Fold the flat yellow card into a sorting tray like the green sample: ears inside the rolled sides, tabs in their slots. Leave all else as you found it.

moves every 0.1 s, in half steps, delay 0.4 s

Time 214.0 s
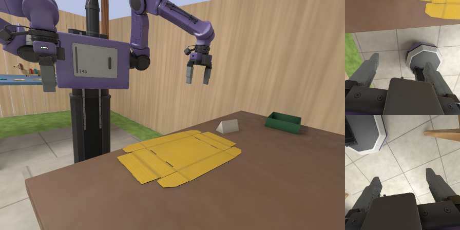C516 R408524382500600501553500415094e324461384 L532515451500600500416500446094e458430476

B512500507
B525500516
B540501525
R507504493 L506506494 B552502532
B561502537
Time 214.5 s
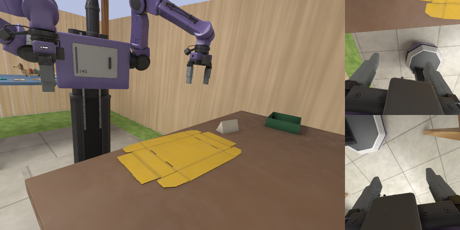C516 R408524381500600500553500415094e326461382 L532515451500600500416500446094e459430475

B565502538
L501500502 B566502539
B563502539
B556502535
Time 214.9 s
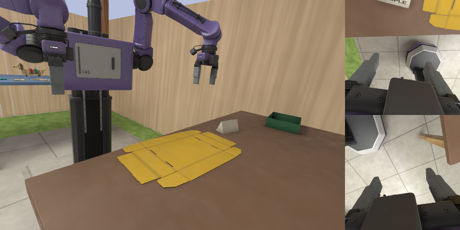C516 R426524369500600500560500420094e346461362 L545515448500600500420500440094e471430465

B546501528
B534501520
B519500511
L494494501
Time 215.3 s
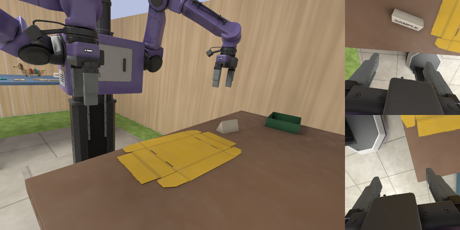C516 R455524352500600501568500427094e375461337 L564515443500600500427500431094e488430453

hold
hold
L500500500
hold
